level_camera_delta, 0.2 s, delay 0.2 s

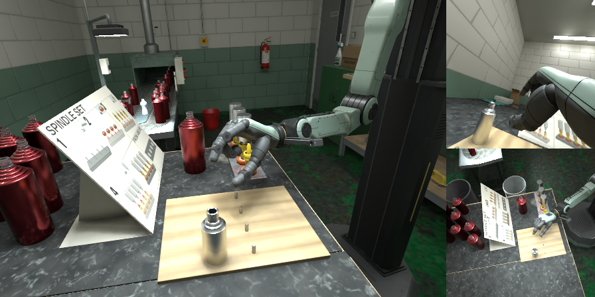R -2 247 455, -56 48 -67, -56 -82 -12, 37, tips 19 17 149, 19 95 150, 8 52 90, -13 48 79. Base. Camera 391, -2 41 91, 100 4 0

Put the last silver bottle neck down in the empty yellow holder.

R499504488480502492499t500501500i500500500m500500500r500500500 B500500500
